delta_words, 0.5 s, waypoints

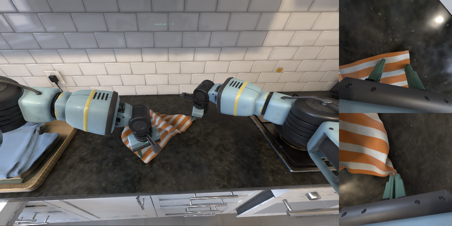R 136 470 491, -3 96 28, 25 -26 93, 3. L -94 487 288, 0 100 0, -90 0 -44, 50. Base. Head 0 42. Camera 1411, 0 67 74, 100 0 0

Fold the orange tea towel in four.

R right 0 tipaway 0 close 3 L down 2 tipaway 0 close 8
